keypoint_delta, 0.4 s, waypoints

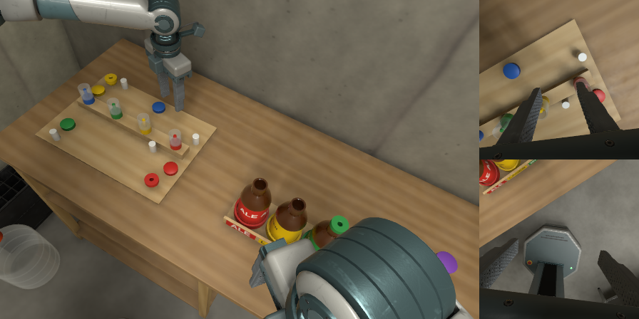R 100 459 41, 0 100 0, 37 0 -93, 128. L -118 677 631, 0 100 0, 67 0 -75, 56. Base. Camera 848, 9 83 55, 99 -10 0

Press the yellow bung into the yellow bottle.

R500500500 L378536605494500496505499506 B500500500
